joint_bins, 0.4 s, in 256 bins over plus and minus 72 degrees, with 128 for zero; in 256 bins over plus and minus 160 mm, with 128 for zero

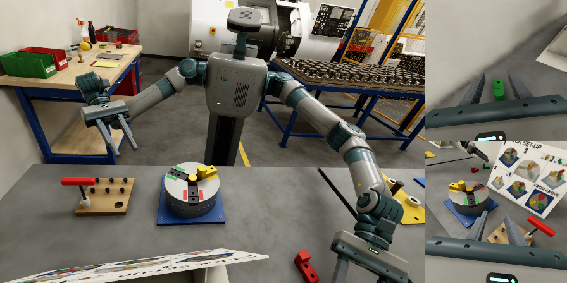R joints 40 45 -1 107 -95 87 -19, 657 -326 157, 54 65 -54, 77 -64 0, 46. L joints 81 31 -77 48 -86 32 -17, 989 267 78, 78 -38 -50, -43 -90 0, 60. Torso joints 627. Base. Camera 1147 -49 567, -83 -2 -56, -10 99 12

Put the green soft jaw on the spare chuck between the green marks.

128 128 128 128 128 128 128 92 123 127 130 126 131 124 121 121 128 128 128 128
